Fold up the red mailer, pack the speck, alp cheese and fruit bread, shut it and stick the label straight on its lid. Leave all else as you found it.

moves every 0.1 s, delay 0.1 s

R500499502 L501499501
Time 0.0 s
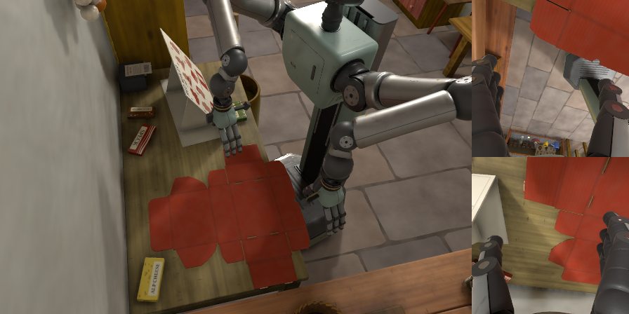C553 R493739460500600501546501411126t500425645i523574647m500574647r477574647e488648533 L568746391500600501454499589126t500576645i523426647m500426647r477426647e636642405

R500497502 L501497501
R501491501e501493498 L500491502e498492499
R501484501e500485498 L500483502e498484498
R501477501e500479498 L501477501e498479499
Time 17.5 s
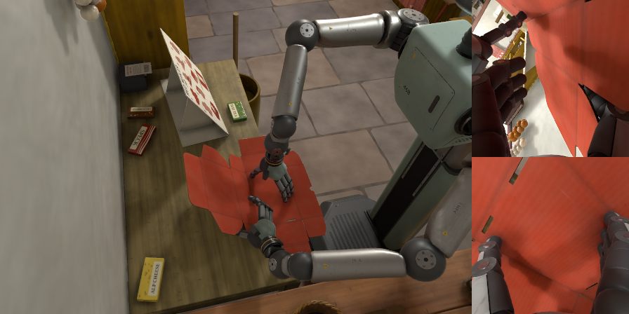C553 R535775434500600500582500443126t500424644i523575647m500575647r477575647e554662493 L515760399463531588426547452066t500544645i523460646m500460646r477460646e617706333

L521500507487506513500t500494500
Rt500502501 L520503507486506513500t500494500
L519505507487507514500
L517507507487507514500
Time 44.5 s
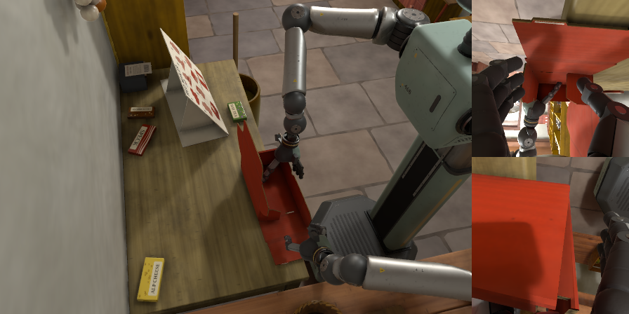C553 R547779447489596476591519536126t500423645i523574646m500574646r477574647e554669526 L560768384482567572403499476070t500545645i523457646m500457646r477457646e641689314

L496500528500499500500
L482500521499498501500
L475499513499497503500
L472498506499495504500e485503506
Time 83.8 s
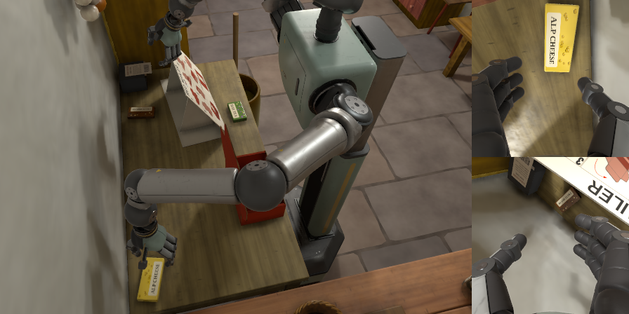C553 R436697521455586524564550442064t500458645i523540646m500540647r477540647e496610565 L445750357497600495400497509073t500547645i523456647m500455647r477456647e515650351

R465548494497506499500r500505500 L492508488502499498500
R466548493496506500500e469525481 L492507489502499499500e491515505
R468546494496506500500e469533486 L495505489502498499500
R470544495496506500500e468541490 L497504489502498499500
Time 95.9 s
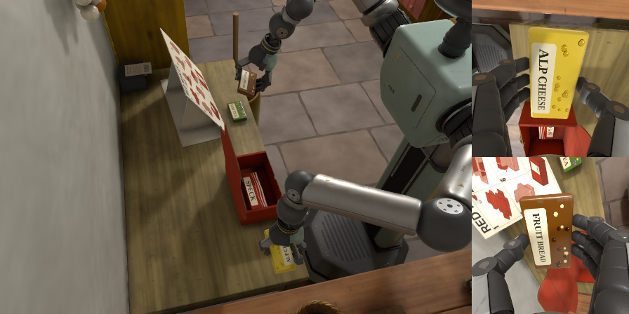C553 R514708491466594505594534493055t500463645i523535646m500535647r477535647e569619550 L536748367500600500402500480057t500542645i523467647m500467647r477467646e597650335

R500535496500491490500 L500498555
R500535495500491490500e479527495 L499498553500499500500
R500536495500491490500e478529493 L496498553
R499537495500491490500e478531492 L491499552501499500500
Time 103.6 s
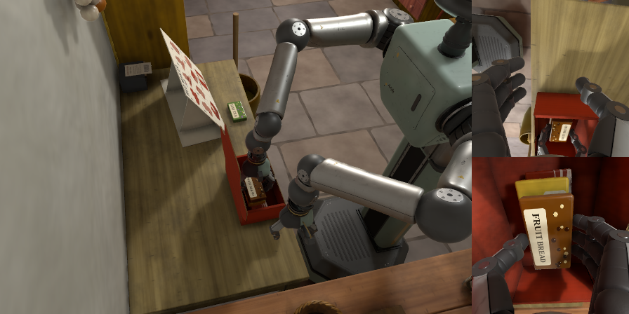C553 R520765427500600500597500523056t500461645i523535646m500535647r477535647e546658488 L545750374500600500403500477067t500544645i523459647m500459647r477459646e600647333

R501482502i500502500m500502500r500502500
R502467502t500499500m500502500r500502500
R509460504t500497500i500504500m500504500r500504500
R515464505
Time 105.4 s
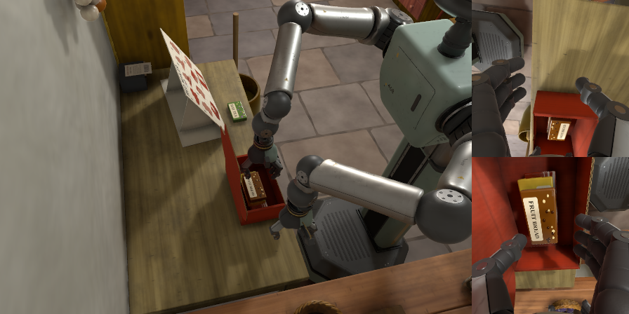C553 R525748429499600496597502522061t500460645i523539647m500538647r477538647e546647499 L543748374505599511407508464064t500542645i523460647m500460647r477460646e601649331

R511501507489501501500t500502500m500498500r500498500 L489484498524467487500t500499500i500500499m500501500r500500501
R511501506489501501500t500503500m500498500 L490485498524467487500t500496500i500502500m500502500r500502500
R511502506489501501500t500508499i500496500m500495500r500496500 L490485498524467486500t500499500
R511502506489501502500t500501500i500499500m500499500r500499500 L489485499523468486500t500498500r500502500
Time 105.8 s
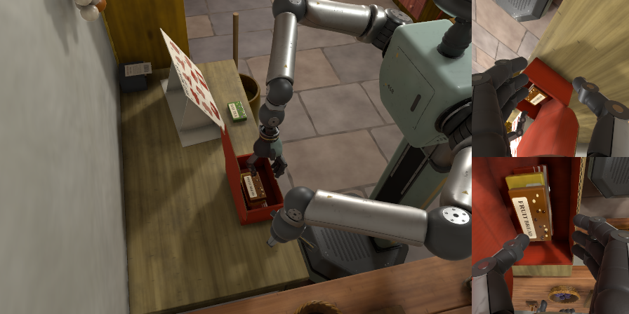C553 R529749431497598480598507520055t500463645i523537646m500536647r477536647e544650515 L538741373509587549440544433057t500539645i523463647m500463647r477463647e605658326

R510502507489502502500i500499500 L488485500522467485500t500492499i500504500m500504500r500504500
R510502507490502501500m500501500 L489485502521467484500t500498500i500501500m500501500r500501500
R510502507490501501500 L488485503521467483500
R509501506490501501500 L486485504520467482500t500502500
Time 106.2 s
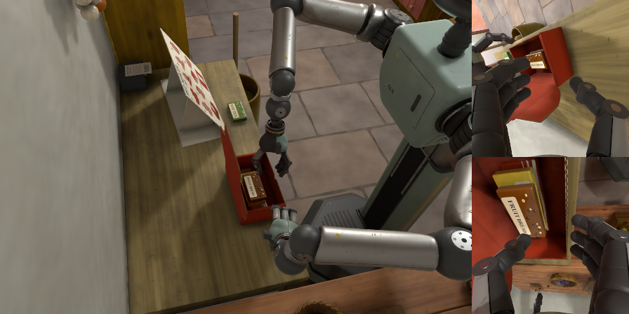C553 R533750433494593465598513516053t500464645i523535646m500535647r477535646e545654528 L532734374496565576489575435051t500535645i523466647m500466647r477466647e613670320

R509502506491501501500 L485484506519467480500e524524490
R509502506491500501500 L484483508518468479500e524522493
R509502506491501501500 L483483509518468478500
R508502506491501501500 L482483510518468476500
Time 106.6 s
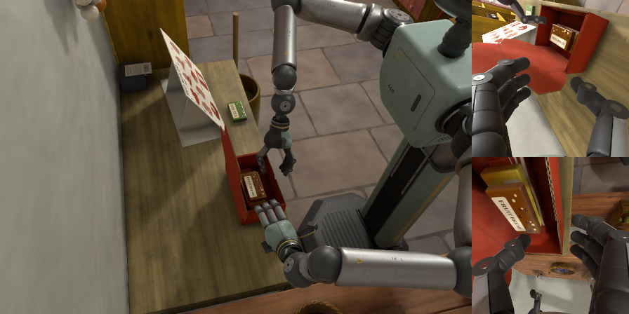C553 R537751434492588452598516513053t500464645i523535646m500535647r477535646e547660539 L524727376473548584540584465053t500536645i523465647m500465647r477465647e624680316

R508503505492501501500 L481482511518469476500
R508506504492501501500 L480483517517470477500
R507509503493500501500 L480485523515473480500
R505514502496500500500 L482490532510483487500
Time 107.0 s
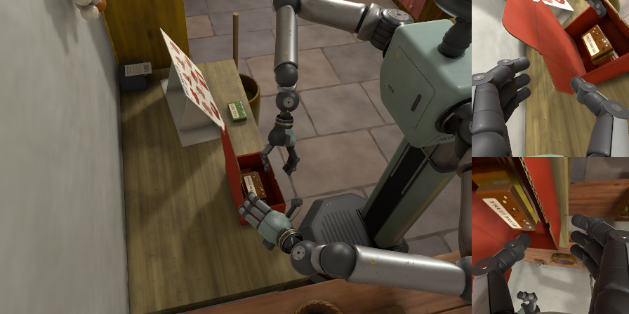C553 R540754436490581442598519510053t500464645i523535646m500535647r477535646e550666547 L515720382452541577574566511053t500536645i523465647m500465647r477465647e628687316

R503518499498500500500e498511497 L485496537504493495500
R502520497 L486500538500498501500
R502519497 L489500535498501507500e483507509
R504511500 L499501523496503521500e502511502
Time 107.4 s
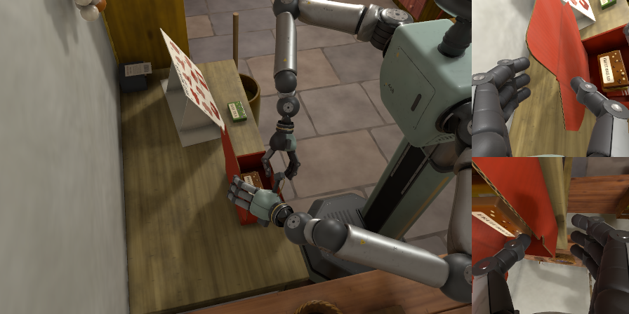C553 R541763435490580440598520509053t500464645i523535646m500535647r477535646e549671546 L507719399445539574575563522053t500536645i523465647m500465647r477465647e620690320

R506503501 L508502511493504534500e520517497
R507499501 L516504505492506541500e524519497
R506499501 L518504504491509542500
L517506504490511540500
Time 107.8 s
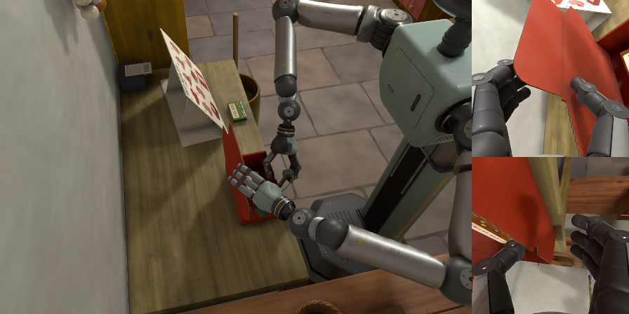C553 R543763435490579440598520509053t500464645i523535646m500535647r477535646e549672546 L511719403437517576538592511053t500536645i523465647m500465647r477465647e629697319

L515509505489513540500
L513514504487513539500i500502499
L509519503485512537500
L506524502486510532500t500503501i500505499
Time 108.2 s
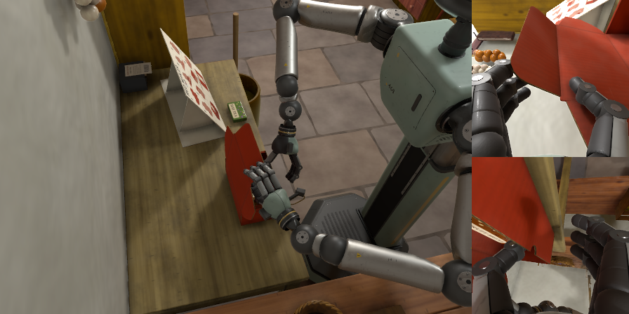C553 R543764435490579440598520509053t500464645i523535646m500535647r477535646e549672546 L518723405449497586480598492051t500534644i523460647m500465647r477465647e628702321

L504527501488508526500t500504501i500508499
L501527500492504516500t500504501i500510499
L498525499t500504501i500511499
L497525498500500500500i500511499
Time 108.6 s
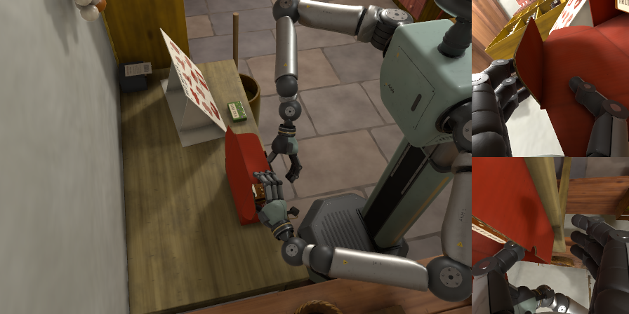C553 R543764435490579440598520509053t500464645i523535646m500535647r477535646e549672546 L519733405458494591449584482052t500534645i523461647m500465647r477465647e623705324

L497523498501499498500t500505501e492509508
L498517498i500508499
L498509499500499498500t500503500m500504500r500509500
L499503500t500499499m500504499r500510499
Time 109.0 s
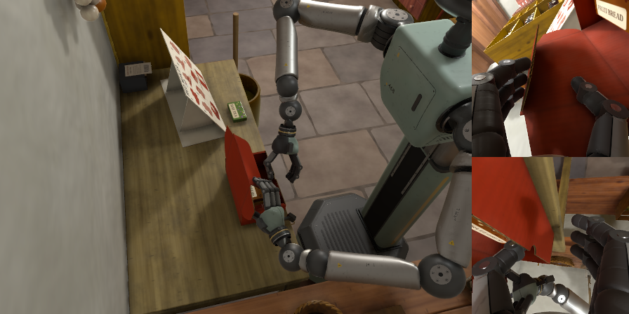C553 R543764435490579440598520509053t500464645i523535646m500535647r477535646e549672546 L518740405457493590450585483058t500539646i523469646m500463647r477457647e622708326

Li500501499m500504499r500512499
Lm500504499r500513498
Lt500499500i500498500r500514499
R500500500 Li500495501r500512499
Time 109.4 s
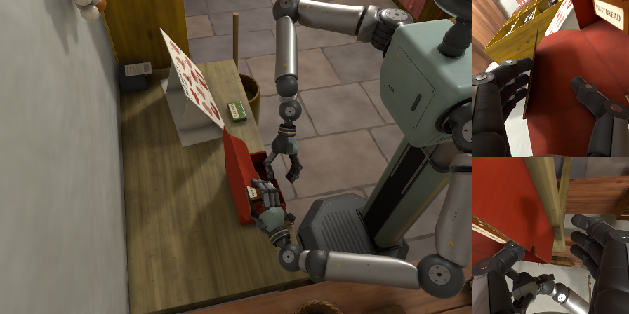C553 R543764435490579440598520509053t500464645i523535646m500535647r477535646e549672546 L518740405457493590450585483055t500537645i523471645m500465646r477461647e622708326

Lm500503500r500512498
Li500496501m500502500r500512498
R500499500 Lm500499500r500512498
hold
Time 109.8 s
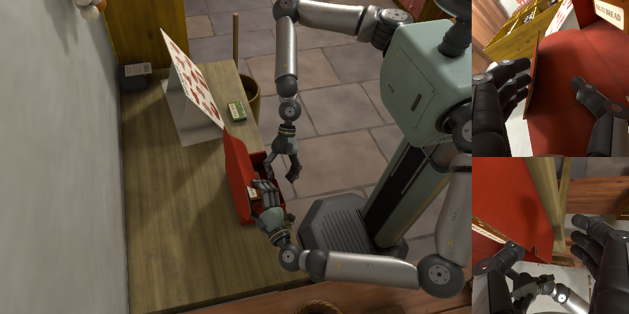C553 R543764435490579440598520509053t500464645i523535646m500535647r477535646e549672546 L518740405457493590450585483052t500537645i523465647m500467646r477463647e622708326

Lr500512498
R500499500 L503496500
R498498500 L506484501500500498500r500513498
R497494501 L507476501503498494500
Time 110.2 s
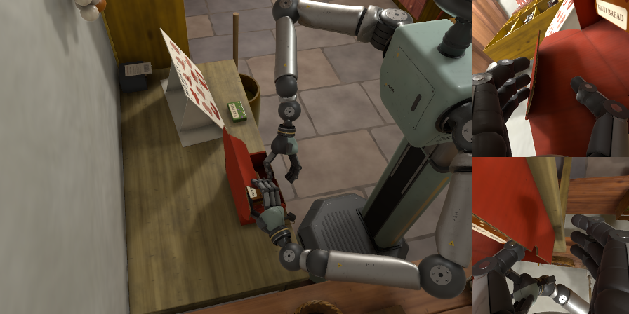C553 R542763435490579440598520509053t500464645i523535646m500535647r477535646e549672546 L519737405457493590451585483053t500537645i523465647m500466646r477468646e623706325

R497489504 L506474500506496488500r500508499
R498485507 L504476499510493482500r500504500
R498481510 L500478499513490476500r500501500
R497477515501501499500 L500482496512491477500m500500501r500493501
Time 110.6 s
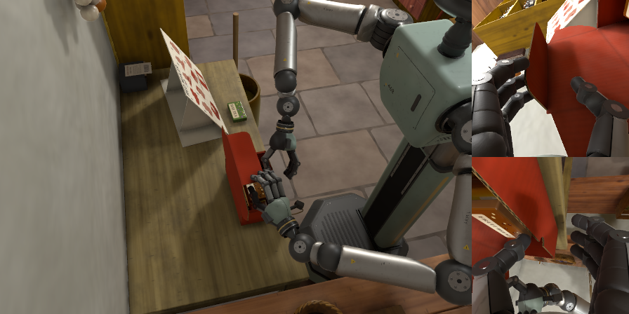C553 R541758437490579440598520509053t500464645i523535646m500535647r477535646e550669549 L519727405446494584476597492054t500537645i523465647m500465646r477475645e631704321

R495474522502503497500 L503487489509493483500r500491501
R494473527503504496500 L506493483506496490500r500492501
R494474530504504494500e513478519 L509497479502499496500
R493473531504505493500 L510499477
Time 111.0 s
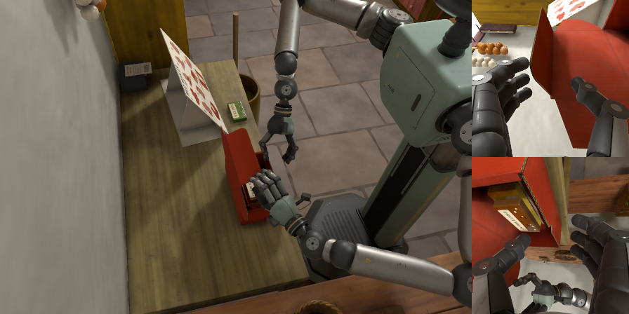C553 R538745450492583445599512504053t500464645i523535646m500535647r477535646e556660558 L522724396440497580494600499054t500537645i523465647m500465647r477466647e637701318

R493473532504505494500 L510499476
R490473530505506493500 L510497479496503501500r500499500
R486472525505506492500 L508495483488508502500
R482475517505506492500 L504492488480513504500
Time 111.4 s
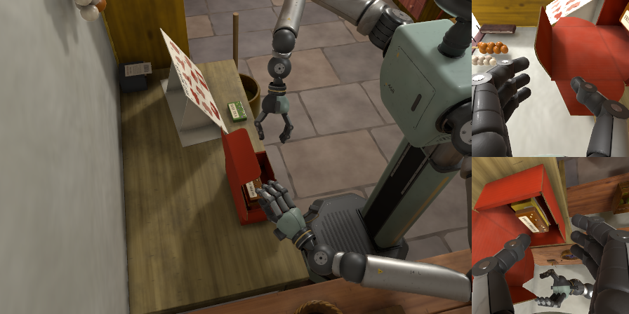C553 R534734461496586450600503496053t500464645i523535646m500535647r477535646e562653565 L525723388444503583493599491054t500537645i523465647m500465647r477466647e641695315

R479479509505506493500 L501490493475516504500e477469496
R479483504505505494500 L500489498473518504500
R480483502504505494500 L500488500472519504500
R481482502504505494500 L501487502471519504500
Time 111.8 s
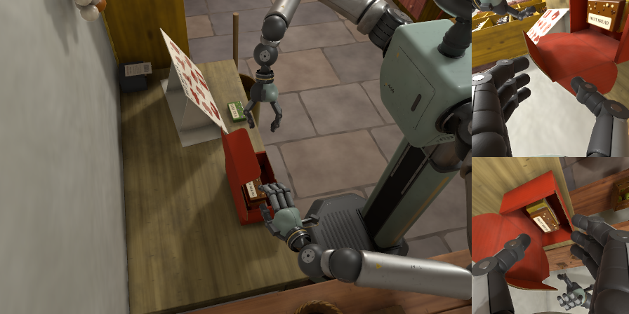C553 R523725464502590457599491486053t500464645i523535646m500535647r477535646e560648561 L525719386468538587476585454054t500537645i523465647m500465647r477465647e630682315

R481482503504505494500e492485480 L501487502471519504500
R481483503504505494500 L501488502471519504500
R480482503504505495500 L501488502471519504500
R480483503504505494500 L501489503471519504500
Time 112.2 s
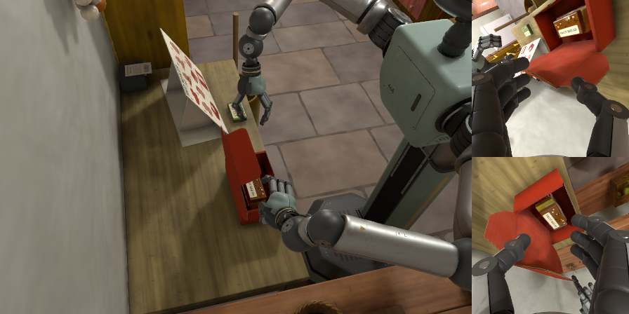C553 R515719465506592461597485479053t500464645i523535646m500535647r477535646e557642553 L526715386485567573457562435054t500537645i523465647m500465647r477465647e613664321

R480483503504505494500 L501489504470519505500e464453529
R478485498504505495500 L496491507472518505500e466449535
R474487491504504495500 L488494510474516504500e466449543
R472494482503503496500 L478498512481512502500e465464546
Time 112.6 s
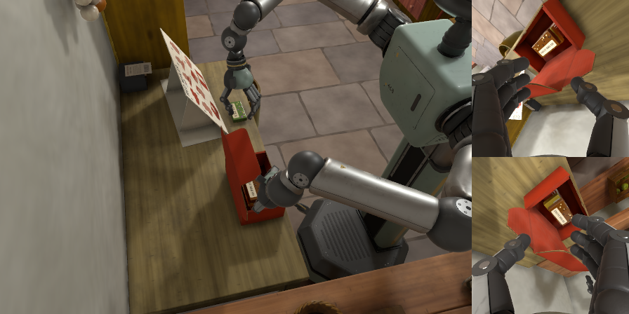C553 R503712463513593466593477471053t500464645i523535646m500535647r477535646e553637539 L522712388495592540433527431054t500537645i523465647m500465647r477465647e600643334

R473502473 L469503514491506501500e465484543
R481506475 L473506513
R492503487 L488504507
L500500502
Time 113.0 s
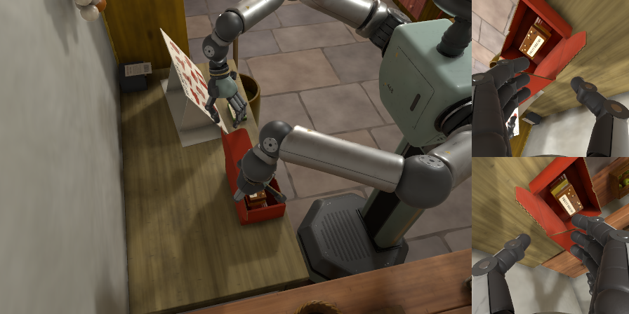C553 R496714455513593467592476470053t500464645i523535646m500535647r477535646e549637524 L512715392497593536431524432054t500537645i523465647m500465647r477465647e590639347

hold
hold
hold
L499501500
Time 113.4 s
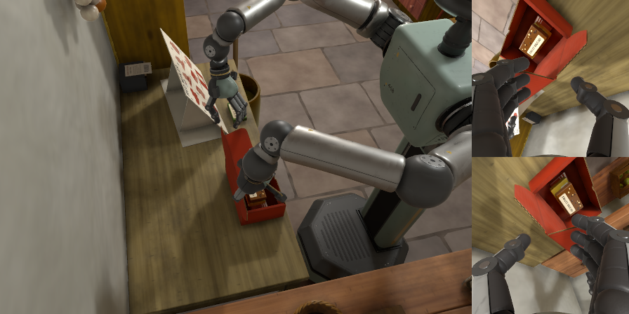C553 R497713455513593467593477470053t500464645i523535646m500535647r477535646e549637525 L513714392496593536431523432054t500537645i523465647m500465647r477465647e590639347

R500501500 L499502500
R501501500
hold
hold
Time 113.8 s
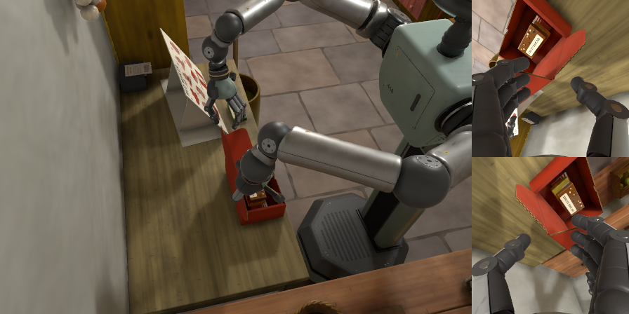C553 R496714455513593467592476470053t500464645i523535646m500535647r477535646e549638525 L513715392496593536431524432054t500537645i523465647m500465647r477465647e590640347

hold
R501512501501501497500t500498500i500501500m500501500r500501500 L501513501501500497500t500501500i500499500m500499500r500498500
R502526501501501493500t500497500i500502500m500502500r500502500 L501526501501500493500t500502500i500498500m500498500
R502532501502501492500 L500532500502499492500r500498500
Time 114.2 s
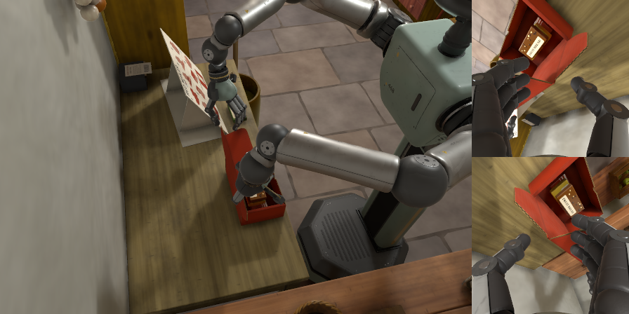C553 R497719455517593467591472469055t500463645i523536646m500535646r477536646e547641522 L513720392501593537432528432055t500537645i523464647m500464647r477464646e587643349

R503530501502503493500 L501529501502497493500
R506520500501510495500 L506520503502491495500
R510511500500516496500 L509511505501484497500
R512505499499518499500 L510505506501482499500
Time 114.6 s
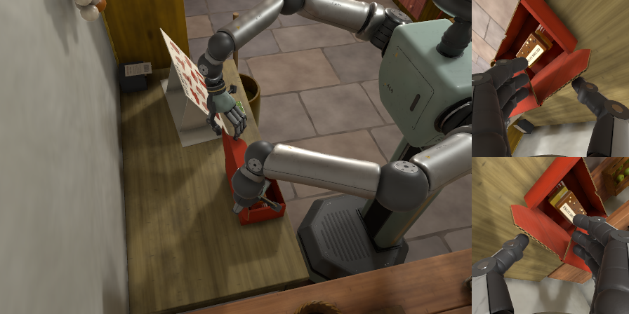C553 R498728455521591466583465457057t500462645i523537646m500536646r477539646e546648524 L514729393503592540445535424057t500538645i523463647m500463647r477462646e586649347

R512503498498519501500 L509503507501481501500
R510502497498520501500r500497501 L507502508501481502500
R510501495498520501500 L507502509501481502500
R511501491499519501500t500501500r500496500e504507518 L507502512501481501500
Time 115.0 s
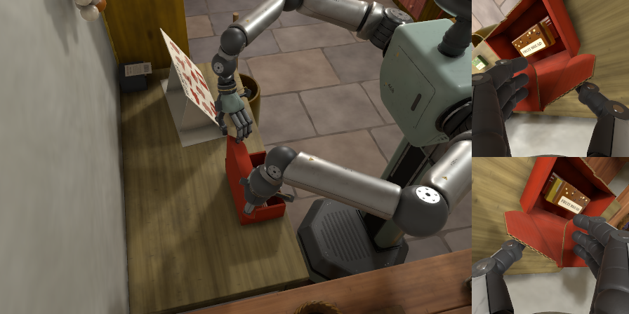C553 R502729454509591459568464436059t500460645i523537646m500537646r477539647e547653538 L517730396490591540467535412059t500540645i523463647m500463647r477462646e593655337

R513501488500519500500r500499500 L506502516500481500500t500498500r500502501
R513501484502515499500t500506500i500498500m500498500r500498500 L504501520500485498500t500498500i500501500m500501500
R512501481502510497500t500509500i500497500m500497500r500498500 L502501522500490496500t500494500i500502500m500503500r500502500e490498510
R509500481502503495500 L499500521501498495500t500490499i500504499m500505499r500504499
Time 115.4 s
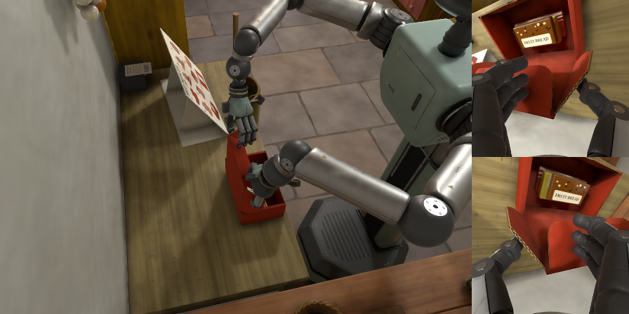C553 R507729448501591460552465422059t500459645i523536646m500535647r477538647e548654539 L519730403483591537489535407059t500541645i523464647m500464647r477463647e594656336

R506499483501498494500t500509499i500497500m500497500r500497500 L498499518501503495500t500488498i500505499m500505499r500505499
R504499488t500508499i500497500m500497500r500497500 L499499512501503497500t500492499i500503500m500502499r500503500
Rt500509499i500497500m500497500r500497500 Li500502500m500502500r500502500
Rt500508500i500499500m500499500r500498500 Lt500493499
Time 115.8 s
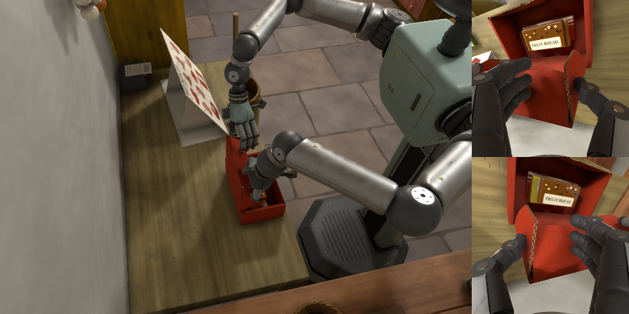C553 R508729445506592461551464422054t500460645i523532646m500532647r477536646e546654534 L518730407488592537489536407054t500540645i523468646m500468646r477466646e590655340

Rt500507500r500499500 Lt500494500i500499500m500500501r500500501
Rt500506500i500501500m500501500 L500500504502501499500t500494500m500499500r500499500
R505501496t500505500i500502500m500502500r500501500 L502499502509503497500t500495500i500498500m500497500r500498500
R508502497498498501500t500502500i500505500m500505500r500502500 L505499499517504496500t500498500i500496500m500495500r500496500
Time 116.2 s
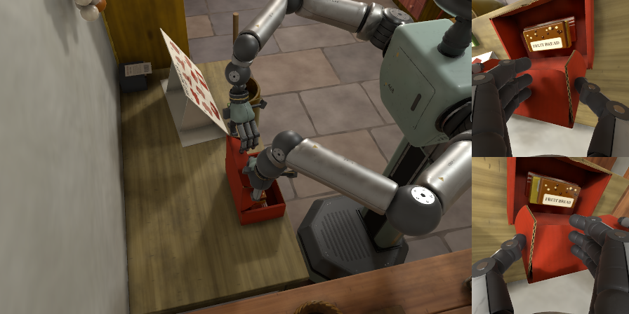C553 R509729445506592461551464422056t500459645i523533646m500532647r477536646e546654534 L519730407491590542489541409056t500542645i523467646m500468646r477466646e591657339

R509503498497498502500t500501500i500506500m500506500r500503500 L506499498520504495500t500499500i500494500m500494500r500495500
R510503498496499502500t500501500m500505500 L506499498521504495500m500495500
R509503499496499502500 L506499498521504495500
R509504500497498502500t500503500m500502500 L506500498521503495500t500498500
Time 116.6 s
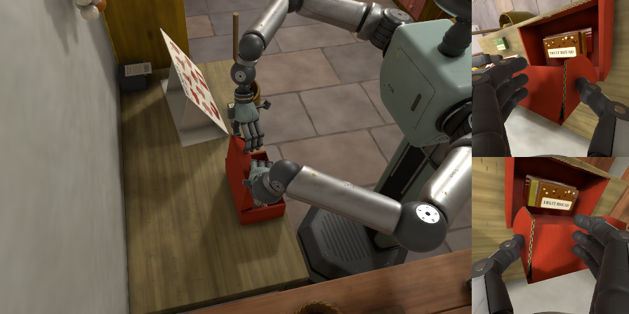C553 R512731445503591458553463424064t500456645i523538646m500538647r477538646e547656539 L521729406500575566489566426063t500543645i523462646m500462646r477461646e595664334

R511506500497497503500t500504500 L506502498521500494500t500497500
R513507500497497505500t500505500 L507503498519496493500t500496500
R515508501497497507500t500506500 L508505500516491493500
R516510501497497508500 L508507501513487493500t500496500
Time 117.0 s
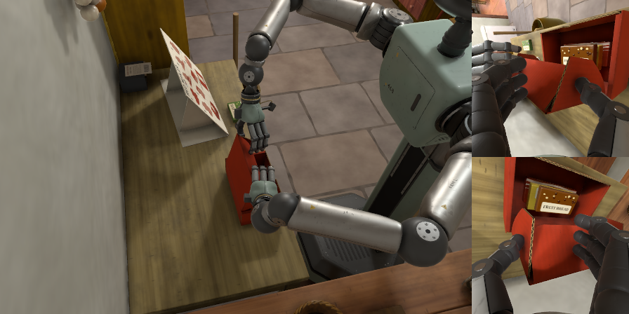C553 R517734446496589455559466427065t500456645i523538646m500539647r477538646e549658545 L524731405499553585504585447063t500542645i523461646m500462646r477461646e600675330

R516512501497497508500t500507500 L508509502509484493500t500495500
R515514501497496509500 L508511502506482493500t500495500
R515515502497496510500t500508500e505509511 L507511503502481494500t500495501
R514516501497496510500e505509512 L507511504498481495500
